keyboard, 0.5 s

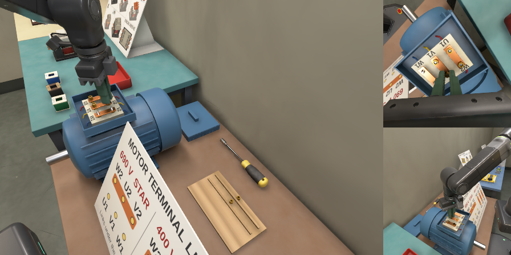R -225 371 494, 0 100 0, 5 0 100, 9. Base. Camera 629, 1 70 71, 100 -1 0

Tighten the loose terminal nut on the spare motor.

> r1 e63 x9
